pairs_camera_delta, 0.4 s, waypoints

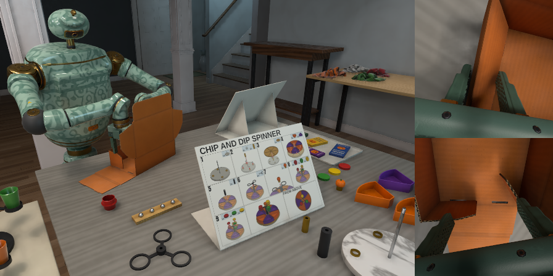R -346 59 1232, 2 92 39, 94 11 -31, 92. L -234 23 1418, 32 94 13, -58 31 -76, 37. Base. Camera 617, -1 -92 -39

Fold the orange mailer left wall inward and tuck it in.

R: position x=-2 y=+13 z=+6 rotation rx=+0.4 ry=-0.3 rz=+0.9 grip=+2 | L: position x=+7 y=+19 z=+9 rotation rx=+0.3 ry=+0.3 rz=-0.7 grip=-3 | base forward=+0 left=+0 turn_left=+0.0
